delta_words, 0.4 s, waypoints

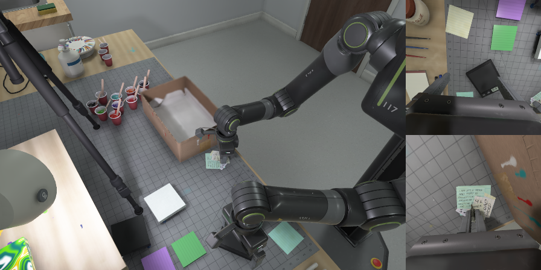R 72 788 608, -1 100 1, -10 -1 99, 9. L 91 683 259, 0 100 0, -50 0 86, 110. Camera 802, 0 73 68, 100 0 0

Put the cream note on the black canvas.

R up 2 away 1 tipaway 0 close 3 L right 0
